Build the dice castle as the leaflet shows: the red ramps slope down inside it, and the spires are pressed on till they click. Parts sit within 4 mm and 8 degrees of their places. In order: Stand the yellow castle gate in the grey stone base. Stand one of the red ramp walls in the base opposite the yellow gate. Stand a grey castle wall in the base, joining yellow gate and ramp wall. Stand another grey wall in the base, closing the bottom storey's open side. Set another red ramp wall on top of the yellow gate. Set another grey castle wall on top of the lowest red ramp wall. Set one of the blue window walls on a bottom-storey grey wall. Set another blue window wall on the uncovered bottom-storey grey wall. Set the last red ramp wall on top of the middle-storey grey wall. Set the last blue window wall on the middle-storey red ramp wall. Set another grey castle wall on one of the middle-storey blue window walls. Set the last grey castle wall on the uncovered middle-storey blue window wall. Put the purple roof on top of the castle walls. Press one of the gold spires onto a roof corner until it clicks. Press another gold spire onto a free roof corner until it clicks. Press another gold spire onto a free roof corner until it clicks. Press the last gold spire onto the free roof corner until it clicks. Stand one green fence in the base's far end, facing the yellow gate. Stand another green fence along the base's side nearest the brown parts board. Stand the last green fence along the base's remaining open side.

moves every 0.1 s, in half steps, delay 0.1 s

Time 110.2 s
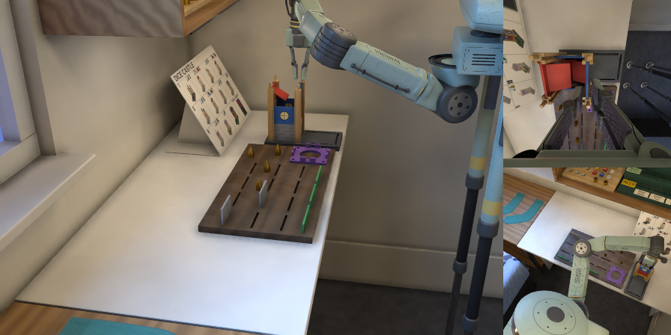C525 R534628703499600501597501478014e549586616

R471514400499502498500
R471524400
R470530398
R471534400
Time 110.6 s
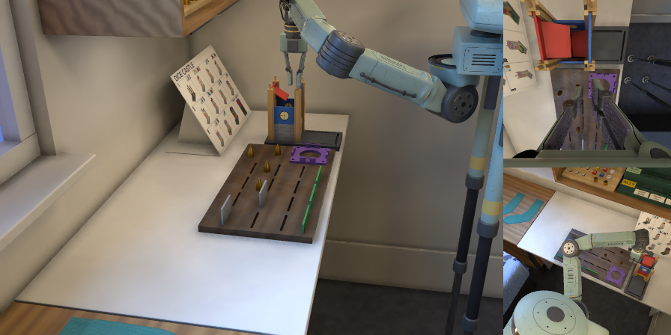C525 R528630684500600501597500477014e551588598

R473536404
R473540404
R472542406
R472542406
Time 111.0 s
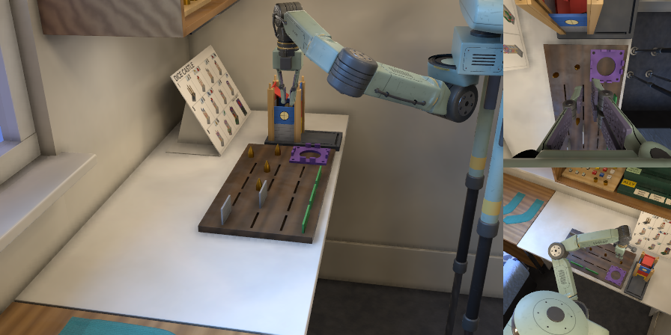C525 R522637663500600501597500477014e556595581

R471542405
R471540405
R473542404
R473542404
